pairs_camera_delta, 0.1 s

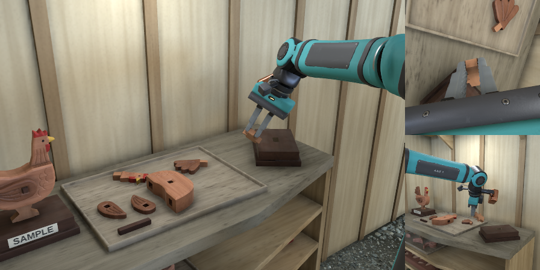R 140 -14 1175, -44 80 40, -81 -55 21, 19. Camera 565, -1 -92 -38

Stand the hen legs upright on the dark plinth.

position x=+20 y=-21 z=+20 rotation rx=-10.2 ry=+7.4 rz=+10.0 grip=-19
